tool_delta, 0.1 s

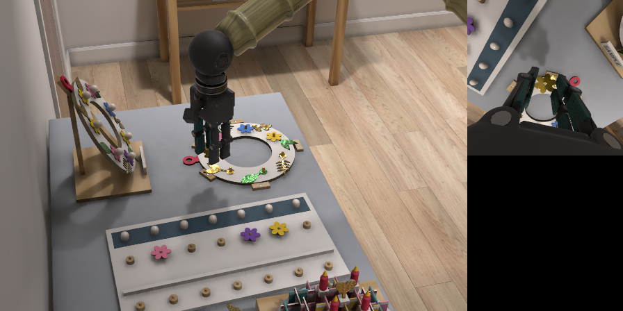R -38 866 1123, 0 100 0, -64 0 77, 35. Camera 961, 1 62 79, 100 -1 0

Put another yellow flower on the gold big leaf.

R468547510499499493495
